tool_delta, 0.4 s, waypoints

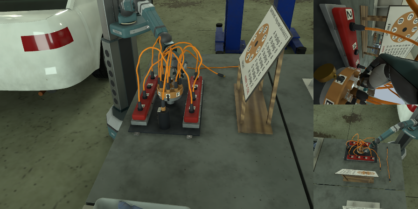R 54 675 1278, -28 60 -75, 94 -1 -35, 0, tips 14 39 123, 15 64 125, 7 45 63. Base. Camera 1660, -4 55 84, 100 7 0

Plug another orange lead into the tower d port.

R501499501501501499500t504525489i505471488m500500500 B500500500
